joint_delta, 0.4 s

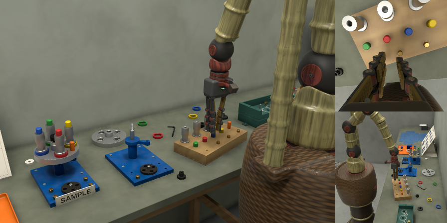R joints -12 0 40 120 3 20 4, 382 81 116, 0 2 -100, 9 -100 -2, 22. Torso joints 268. Base. Camera -548 717 618, 84 -40 -37, -43 -90 1

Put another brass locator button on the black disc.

R528531526485471457459500 B500500500
